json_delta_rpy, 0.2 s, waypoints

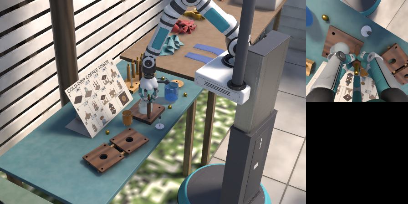R 404 285 157, 0 0 -100, 27 96 0, 15, tips 0 -16 146, 14 -5 146, 9 12 147, -10 13 146, -16 -5 146. Base. Camera -779 1612 1438, 53 -61 -59, -75 -66 0

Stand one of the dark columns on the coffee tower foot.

{"arm": {"position": {"x": -1.2, "y": 0.5, "z": -11.1}, "rotation": {"roll": 0.0, "pitch": -0.1, "yaw": 0.0}, "grip": 0.00, "thumb": {"thumb_x": 0.0, "thumb_y": 20.3, "thumb_z": -12.8}, "index": {"index_x": -26.3, "index_y": 8.8, "index_z": -19.4}, "middle": {"middle_x": -18.7, "middle_y": -22.2, "middle_z": -20.0}, "ring": {"ring_x": 15.3, "ring_y": -24.8, "ring_z": -20.0}, "little": {"little_x": 29.2, "little_y": 9.2, "little_z": -20.7}}}
